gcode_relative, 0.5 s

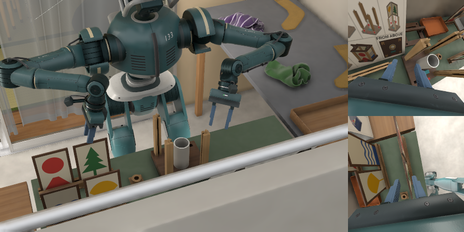R 333 -315 226, 3 -27 -96, -100 0 -3, 32. L 421 139 207, 47 -41 -78, -54 -83 11, 46. Base. Camera 1559 -474 1378, -70 27 -66, 36 93 0

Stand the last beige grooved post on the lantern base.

T2 G91 G1 X21.8 Y69.3 Z-37.8 A-5.9 B-3.5 C-17.9 S46.3
